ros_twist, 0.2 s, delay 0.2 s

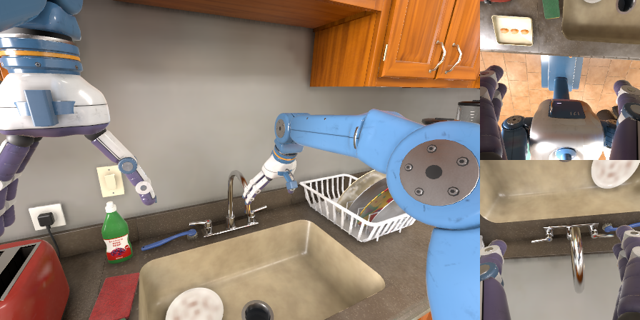R 670 -356 471, 41 -2 -91, 5 100 -1, 126, tips 0 -75 146, 12 74 147, -12 74 147. L 451 46 636, 0 0 -100, 1 -100 0, 126, tips 0 75 145, 12 -74 147, -12 -74 147. Camera 164 -37 771, 87 -38 -31, -40 -92 1

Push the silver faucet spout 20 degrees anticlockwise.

right_twist: {linear: {x: 0.091, y: 0.011, z: -0.059}, angular: {x: 0.03, y: -0.17, z: -0.04}}
right_gripper: {position: 0.126}
right_thumb: {thumb_x: 0.000, thumb_y: 0.000, thumb_z: 0.000}
right_index: {index_x: 0.000, index_y: 0.000, index_z: 0.000}
right_middle: {middle_x: 0.000, middle_y: 0.000, middle_z: 0.000}
left_twist: {linear: {x: 0.000, y: 0.000, z: 0.000}, angular: {x: 0.00, y: 0.00, z: 0.00}}
left_gripper: {position: 0.126}
left_thumb: {thumb_x: 0.000, thumb_y: 0.000, thumb_z: 0.000}
left_index: {index_x: 0.000, index_y: 0.000, index_z: 0.000}
left_middle: {middle_x: 0.000, middle_y: 0.000, middle_z: 0.000}
